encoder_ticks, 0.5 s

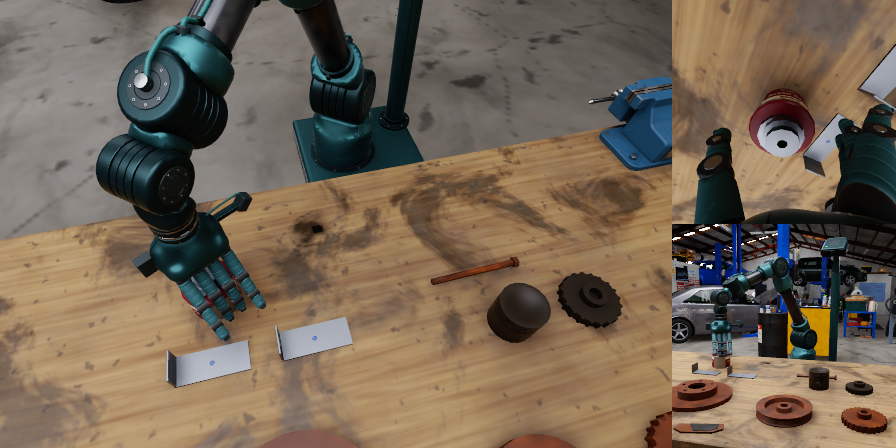R joints 38 23 99 2 58 -69, 437 -335 984, -2 -1 -100, 87 49 -2, 126, tips 0 -76 145, 35 98 133, 12 74 147, -12 74 147, -35 102 129. Camera 775 -200 1544, -57 14 -81, 24 97 0
2479,2309,3179,2073,2710,1258,126,0,-76,145,35,98,133,12,74,147,-12,74,147,-35,102,129

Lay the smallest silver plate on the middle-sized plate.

2478,2286,3136,2078,2776,1253,126,0,-76,145,35,104,127,12,74,147,-12,73,147,-35,103,129
